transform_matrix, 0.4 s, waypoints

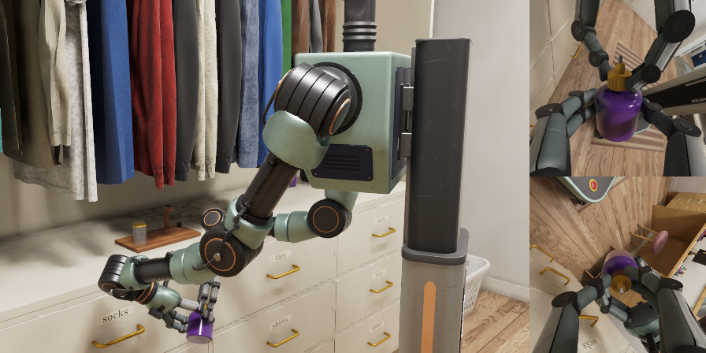R 424 -17 731, -22 72 -65, -57 45 69, 20, tips 0 -17 145, 12 17 147, -12 23 147. L 418 21 709, -52 -57 -64, -84 20 50, 53, tips 0 36 145, 12 -35 146, -12 -34 146. Base. Camera -173 1046 1298, 37 -91 -20, -92 -38 0
right matrix: -0.796 -0.566 -0.217 0.424 -0.520 0.453 0.724 -0.017 -0.311 0.689 -0.654 0.731; gripper: 0.020; thumb: 0.000 -0.017 0.145; index: 0.012 0.017 0.147; middle: -0.012 0.023 0.147
left matrix: 0.158 -0.841 -0.518 0.418 -0.794 0.204 -0.572 0.021 0.587 0.502 -0.635 0.709; gripper: 0.053; thumb: 0.000 0.036 0.145; index: 0.012 -0.035 0.146; middle: -0.012 -0.034 0.146
base: 0.000 0.000 0.000

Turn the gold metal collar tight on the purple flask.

right matrix: -0.932 0.292 -0.216 0.424 0.047 0.685 0.727 -0.017 0.360 0.667 -0.652 0.731; gripper: 0.003; thumb: 0.000 -0.004 0.139; index: 0.012 0.005 0.142; middle: -0.012 0.008 0.142
left matrix: 0.161 -0.841 -0.517 0.417 -0.797 0.198 -0.571 0.021 0.583 0.503 -0.638 0.708; gripper: 0.038; thumb: 0.000 -0.002 0.132; index: 0.012 -0.001 0.135; middle: -0.012 0.000 0.135
